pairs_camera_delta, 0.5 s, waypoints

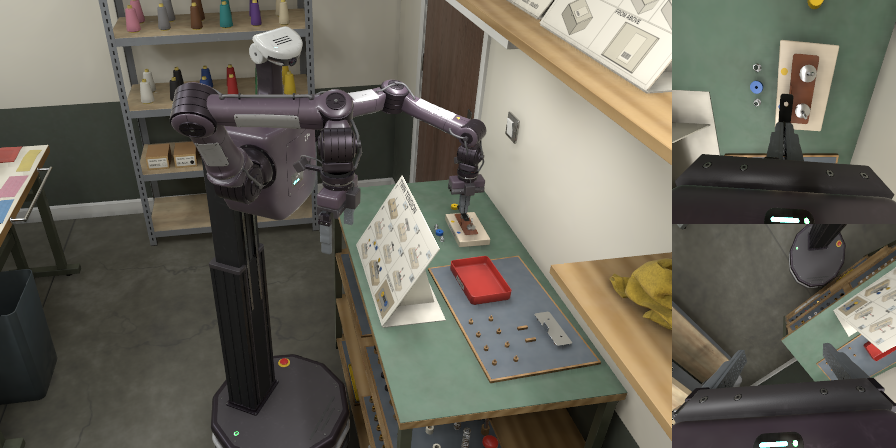R 4 19 1324, 1 84 55, 39 -51 77, 110. L 434 -51 2097, 1 84 55, 99 -7 9, 2. Base. Camera 1238, -1 -84 -55

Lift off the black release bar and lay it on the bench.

R: position x=+0 y=+1 z=-1 rotation rx=+0.0 ry=+0.0 rz=-0.1 | L: position x=-51 y=+90 z=-33 rotation rx=-0.1 ry=-0.1 rz=+0.1 grip=-2
